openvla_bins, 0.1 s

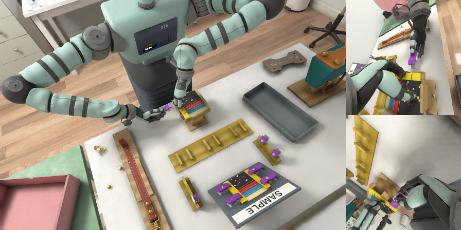R -44 -14 809, 94 -33 0, 18 51 84, 6, tips 13 32 103, 19 50 104, 4 51 104. L 36 -63 802, 17 37 91, 29 -90 32, 47, tips 13 -9 105, 18 -70 105, 4 -69 105. Base. Camera 735, -10 -55 -83

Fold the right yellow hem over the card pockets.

128 128 128 128 128 128 0 128 128 128 128 128 128 128 128 128 128 128 128 128 128 128 150 128 128 128 128 128 128 128 128 128 128 128 128
